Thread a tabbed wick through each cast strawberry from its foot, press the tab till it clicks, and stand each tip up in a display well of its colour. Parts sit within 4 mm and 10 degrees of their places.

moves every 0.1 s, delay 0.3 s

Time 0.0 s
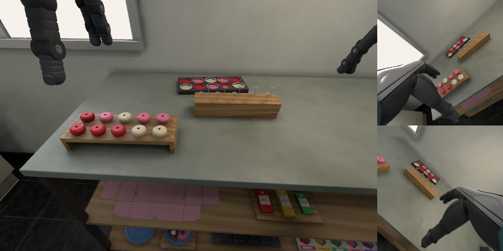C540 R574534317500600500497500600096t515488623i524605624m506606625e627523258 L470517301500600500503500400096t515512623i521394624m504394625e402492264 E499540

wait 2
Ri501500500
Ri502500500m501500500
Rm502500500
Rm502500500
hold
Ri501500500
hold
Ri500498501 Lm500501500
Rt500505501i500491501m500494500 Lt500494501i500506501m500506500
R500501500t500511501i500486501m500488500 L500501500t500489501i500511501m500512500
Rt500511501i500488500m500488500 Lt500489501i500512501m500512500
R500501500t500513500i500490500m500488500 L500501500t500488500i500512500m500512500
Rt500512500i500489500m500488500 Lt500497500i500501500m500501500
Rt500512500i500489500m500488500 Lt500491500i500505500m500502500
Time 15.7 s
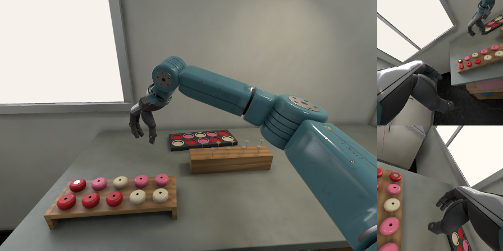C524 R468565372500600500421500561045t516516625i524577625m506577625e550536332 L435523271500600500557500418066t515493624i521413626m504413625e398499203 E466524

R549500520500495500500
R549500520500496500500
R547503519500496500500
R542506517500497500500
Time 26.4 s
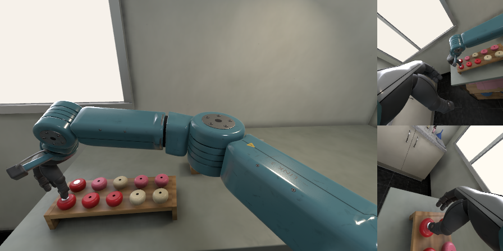C524 R417584334500600500413500549045t515516624i524577625m506577625e511541320 L435523271500600500557500418066t515493624i521413626m504413625e398499203 E466524

R500524500t500501501
hold
R500523502t502501502
hold
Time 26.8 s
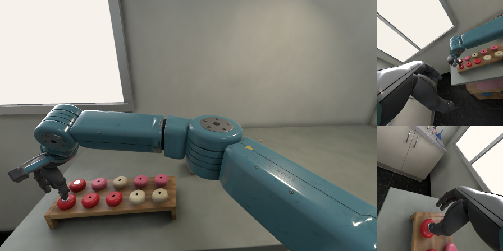C524 R416585334500600500413500549045t514516623i524577625m506577625e510543320 L435523271500600500557500418066t515493624i521413626m504413625e397499204 E466524

R501521502t503500502
R501510502
R500496503t504500502e505494502
R501480503t503499501
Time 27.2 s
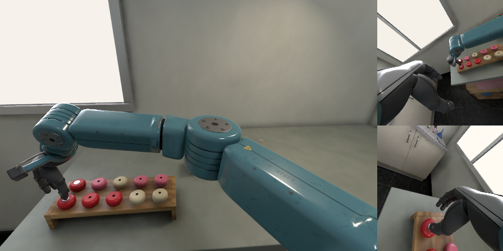C524 R416585334501600499413502549044t513517624i524577625m506577625e509543320 L435523271500600500557500418066t515493624i521413626m504413625e397499204 E466524

R505464502t502499500
R516459506501498502500t499499499
R528465512500497501500
R539478518500496500500
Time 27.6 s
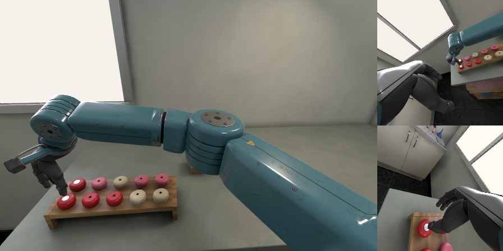C524 R417579334501600499413501549044t517517625i524577625m506577625e510540319 L435523271500600500557500418066t515493624i521413626m504413625e398499203 E466524

R545489520500496500500e544497519
R548497520500496500500e547499517
R548499521499496499500
R548499521499495499500
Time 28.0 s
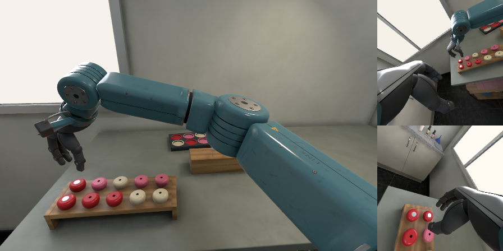C524 R430566340500600500411500545045t516516625i524577625m506577625e521534324 L435523271500600500557500418066t515493624i521413626m504413625e398499203 E466524

R548501521500495500500
R548500521500494500500
R548499521499494499500
R547500521499494499500
